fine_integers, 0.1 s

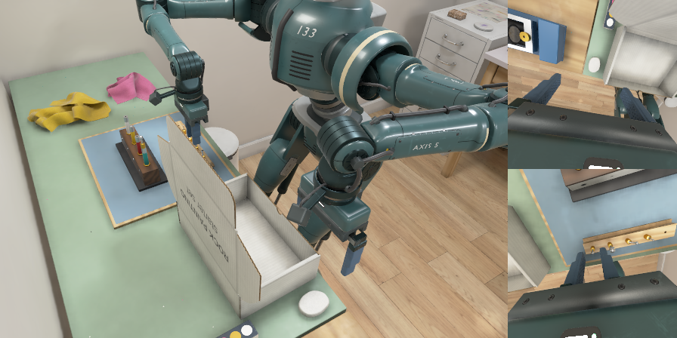R 366 -71 117, 0 0 -100, -3 -100 0, 28. L 365 461 249, 0 0 -100, 0 -100 0, 110. Base. Camera 699 762 801, -40 -63 -67, -85 52 2
36589,-7086,11745,-31395,532,-66,2830,36523,46117,24909,31408,8,-3,11000,0,0,0

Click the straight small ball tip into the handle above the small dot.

34772,-6673,9845,-31398,520,-7,2830,36532,46118,24905,31412,6,0,11000,-10,2,1
